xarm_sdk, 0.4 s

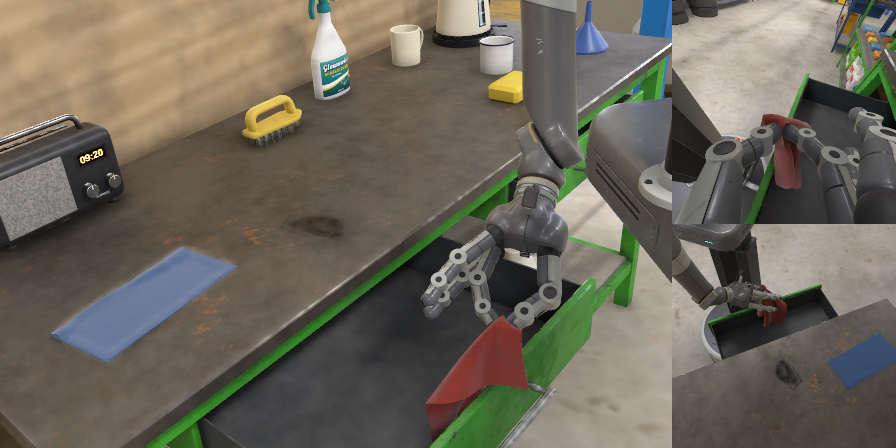R 134 272 893, -73 43 -53, 46 89 9, 0, tips 0 -14 176, 30 94 177, 0 8 178, -30 100 175. Camera -598 470 1491, 86 1 -50, -5 -99 -10
arm.set_servo_cartesian([133.6, 272.0, 893.3, 170.7, -57.7, 160.7])
arm.set_gripper_position(0)
arm.move_thumb(0.0, -14.2, 175.8)
arm.move_index(30.3, 93.9, 176.6)
arm.move_middle(0.0, 7.7, 178.5)
arm.move_ring(-30.3, 99.9, 174.7)

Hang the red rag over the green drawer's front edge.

arm.set_servo_cartesian([95.3, 232.6, 878.2, 157.9, -55.0, 176.5])
arm.move_thumb(0.0, 8.2, 165.1)
arm.move_index(30.3, 94.0, 176.5)
arm.move_middle(0.0, -26.0, 158.8)
arm.move_ring(-30.3, 99.8, 174.7)
